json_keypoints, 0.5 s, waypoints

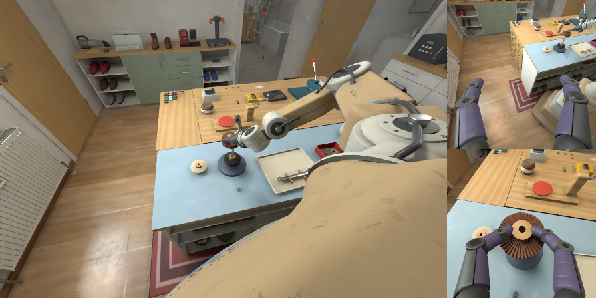R 429 -415 1079, 72 -27 -64, -36 -93 -1, 29, tips 0 -22 145, 0 23 146. L 296 491 1345, 55 -66 -51, -73 -67 8, 126, tips 0 75 146, 0 -74 147. Base. Head -42 48. Camera 56 -26 1583, 50 -46 -74, -67 -74 1
{"right": {"points": [342.3, -382.1, 1156.0, 437.4, -391.8, 1079.4, 420.0, -437.4, 1079.2], "thumb": [0.0, -22.0, 145.4], "index": [0.0, 23.4, 146.3]}, "left": {"points": [230.4, 570.4, 1406.1, 242.8, 441.6, 1351.3, 350.1, 540.0, 1339.2], "thumb": [0.0, 74.5, 146.0], "index": [0.0, -74.1, 146.5]}, "base": [0.0, 0.0, 0.000], "head": [-0.732, 0.846]}

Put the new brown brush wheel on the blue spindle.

{"right": {"points": [337.8, -394.7, 1153.0, 429.6, -415.1, 1076.5, 416.2, -446.5, 1076.4], "thumb": [0.0, -2.0, 137.4], "index": [0.0, -9.6, 131.3]}, "left": {"points": [230.6, 570.5, 1406.0, 243.1, 441.7, 1351.2, 350.4, 540.2, 1339.0]}, "base": [0.0, -0.1, 0.000]}
